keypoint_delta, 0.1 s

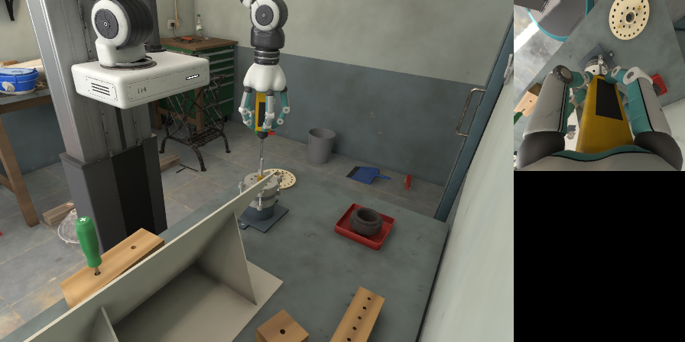R 27 307 788, -1 100 0, 77 1 -64, 39, tips 0 -28 146, 26 -9 146, 17 22 146, -16 21 146, -26 -10 146. Base. Camera 1408, 2 50 87, 100 -4 0

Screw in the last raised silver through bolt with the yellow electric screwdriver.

R493491491510500489487500509t500531481i462513472m476465470r524467470l538515471 B500500500
